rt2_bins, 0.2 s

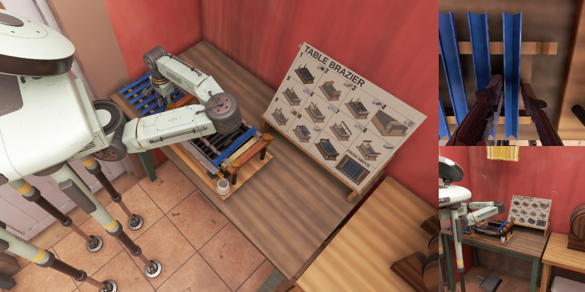R 470 217 39, 0 0 -100, 27 -96 0, 29. Base. Camera 281 -621 1022, 25 48 -84, 89 -46 0

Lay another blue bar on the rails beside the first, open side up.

0 128 128 128 128 128 128 220 128 128 128
